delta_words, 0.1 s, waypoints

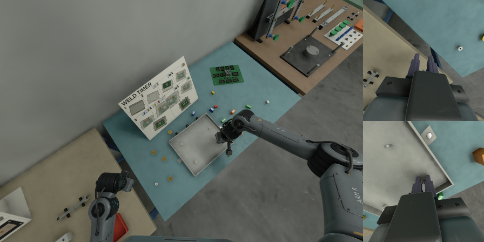R 230 839 200, 0 100 0, 99 0 16, 12. L -258 779 -18, 0 100 0, 95 0 -32, 22. Base. Camera 1715, 0 93 36, 100 0 0

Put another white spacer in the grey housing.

R down 4 tipaway 0 close 4 L right 1 away 1 B500500500
